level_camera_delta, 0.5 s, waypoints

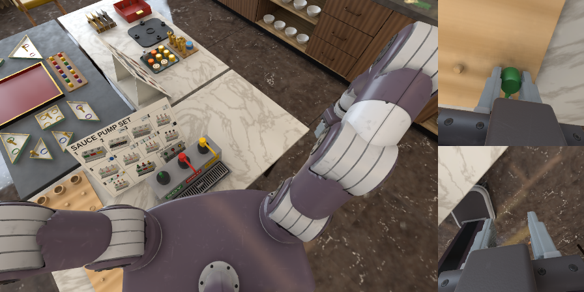R 393 631 389, 0 100 -1, 99 0 16, 48. L -329 893 6, 0 100 1, 74 0 67, 29. Base. Camera 1701, 0 88 47, 100 0 0

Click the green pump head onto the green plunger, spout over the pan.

R500500500 L484459534500500500471 B500500500
